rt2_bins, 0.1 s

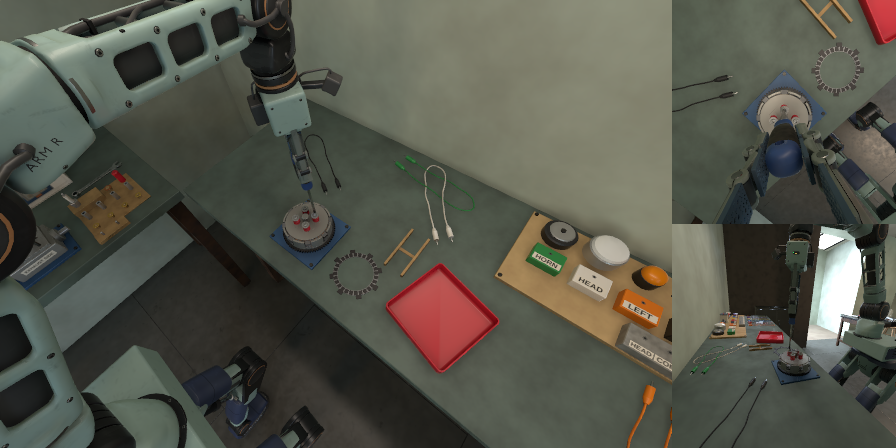R 554 99 255, 1 -1 -100, -48 -88 0, 31. Base. Camera 316 -253 689, 35 41 -84, 66 -75 -9

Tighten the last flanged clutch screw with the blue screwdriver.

0 128 128 128 129 128 174 213 128 128 128
